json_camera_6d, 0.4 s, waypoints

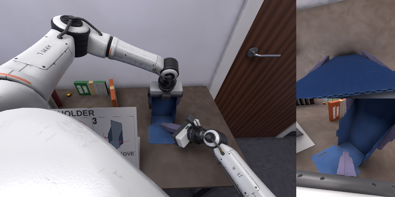R 78 133 665, -57 -2 82, 72 -49 49, 0. L 73 37 677, 0 53 85, 100 0 -1, 114. Base. Head 40 45. Camera 1343, 0 -71 -71
{"right": {"position": [0.078, 0.133, 0.665], "rotation": [-0.390, -0.871, -0.299, 0.719, -0.491, 0.492], "gripper": 0.000}, "left": {"position": [0.073, 0.037, 0.677], "rotation": [0.007, -0.847, 0.532, 1.000, 0.004, -0.006], "gripper": 0.114}, "base": [0.000, 0.000, 0.000], "head": [0.697, 0.786]}

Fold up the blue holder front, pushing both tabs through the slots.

{"right": {"position": [0.083, 0.134, 0.633], "rotation": [-0.469, -0.824, -0.318, 0.605, -0.562, 0.565], "gripper": 0.000}, "left": {"position": [0.073, 0.038, 0.678], "rotation": [0.007, -0.848, 0.529, 1.000, 0.004, -0.006], "gripper": 0.113}, "base": [0.000, 0.000, 0.000], "head": [0.697, 0.786]}
